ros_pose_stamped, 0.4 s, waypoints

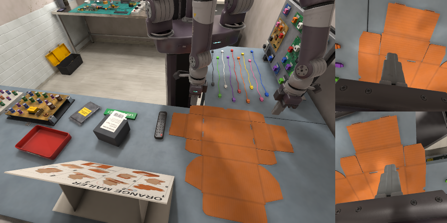R 355 -102 133, 1 0 -100, -91 40 -1, 0. L 497 234 129, -1 0 -100, 91 -41 -1, 0. Base. Camera 837 -334 659, -65 14 -75, 23 97 -2
right_pose: {position: {x: 0.3545, y: -0.1016, z: 0.1329}, orientation: {x: -0.546, y: 0.838, z: -0.001, w: 0.004}}
right_gripper: {position: 0.0000}
left_pose: {position: {x: 0.4967, y: 0.2343, z: 0.1287}, orientation: {x: -0.838, y: -0.545, z: 0.005, w: 0.003}}
left_gripper: {position: 0.0000}
base: {forward: 0.0000, left: 0.0000, turn_left: 0.000}

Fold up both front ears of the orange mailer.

right_pose: {position: {x: 0.3605, y: -0.0923, z: 0.0686}, orientation: {x: -0.546, y: 0.838, z: -0.001, w: 0.003}}
right_gripper: {position: 0.0002}
left_pose: {position: {x: 0.4995, y: 0.2278, z: 0.0671}, orientation: {x: -0.838, y: -0.545, z: 0.005, w: 0.004}}
